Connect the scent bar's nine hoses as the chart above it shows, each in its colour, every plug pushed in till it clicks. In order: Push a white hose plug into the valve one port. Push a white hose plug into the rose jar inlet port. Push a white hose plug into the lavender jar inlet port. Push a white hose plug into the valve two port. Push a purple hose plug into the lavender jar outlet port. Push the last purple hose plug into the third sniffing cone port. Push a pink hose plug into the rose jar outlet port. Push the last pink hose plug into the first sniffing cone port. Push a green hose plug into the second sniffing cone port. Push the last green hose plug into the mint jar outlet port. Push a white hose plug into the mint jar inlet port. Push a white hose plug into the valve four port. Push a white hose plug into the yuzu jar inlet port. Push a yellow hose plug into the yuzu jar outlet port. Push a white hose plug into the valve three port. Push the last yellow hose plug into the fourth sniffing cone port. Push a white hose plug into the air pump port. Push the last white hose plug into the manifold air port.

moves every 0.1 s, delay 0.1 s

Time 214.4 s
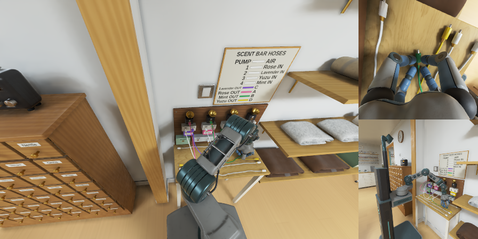C541 R623698378518598504465510407020t500481657i521500657m500520657r481500657e567591339

Rt500504501i496500501m500496501r503500501
Rt500501500i496500500m500496500r503500501
R500503499t500499500i501500500m500496501r504500501
Rm500495500r504500500
Rm500495500r505500500
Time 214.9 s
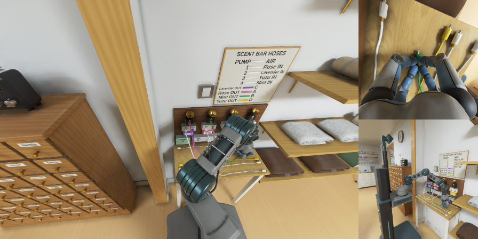C541 R623698378518598504465511407012t500484658i518500658m500515658r487500657e567591339

Rm500494500r506500500
Rm500498500
Rm500498499r507500499
Rt500506497i492500496m500489494r510500494
Rt500515492i478500488m500475485r524500485
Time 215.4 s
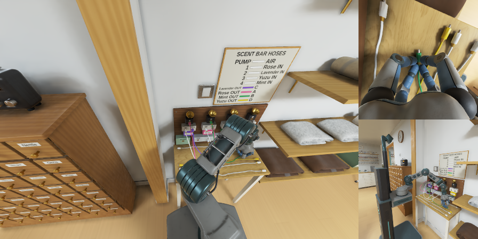C541 R623698378518598504465510407011t500483658i519500658m500514659r489500659e567590339

Rt500522487i468500479m500464474r535500473
Rt500519489i472500482m500466476r533500476
Rt500519488i471500481m500465475r533500475
R500502499t500520488i470500480m500465474r534500474
R499500499501500499500t500520487i469500479m500464473r535500473
